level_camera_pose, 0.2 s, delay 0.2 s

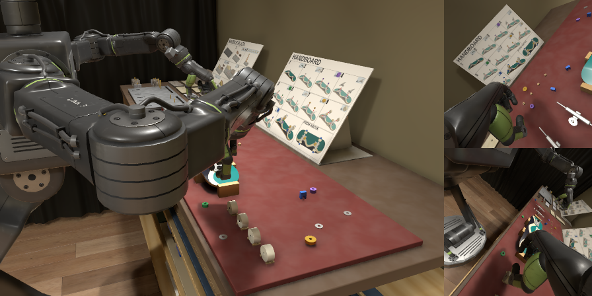R -15 326 686, -1 100 0, -43 0 90, 13, tips 17 27 107, 17 67 108, 6 44 74, -10 40 66, -21 39 59. L -71 296 1203, -1 100 0, -100 -1 1, 12, tips 17 -28 106, 17 -67 107, 6 -43 75, -10 -40 66, -21 -39 60. Base. Camera 425, 0 36 93, 100 1 0
R496581422499600500457500590013t500500500i500500500m500500500r500500500l500500500 L482574551499600500400499501012t500500500i500500500m500500500r500500500l500500500 B500500500

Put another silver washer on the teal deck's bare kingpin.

R500585402499600499424500565013r500500499l500500499 Lr500499500l501500500
